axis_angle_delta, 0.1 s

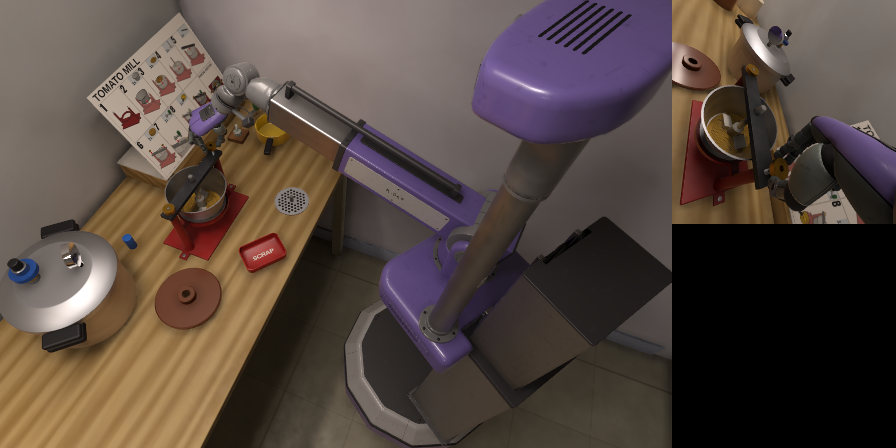R 660 394 222, 19 -2 -98, 17 99 2, 23, tips 15 27 122, 24 64 123, 6 66 123, -8 28 64, -17 31 56. Base. Camera -187 559 1069, 45 -31 -84, -55 -84 2

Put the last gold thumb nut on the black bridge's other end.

position: -0.1 0.0 -0.3; gripper: 0.7; thumb: 0.1 1.1 -0.3; index: -0.1 -0.5 -0.1; middle: 0.0 -0.4 -0.1; ring: 0.0 0.0 -0.1; little: 0.0 0.0 0.1
base: 0.0 0.0 0.0
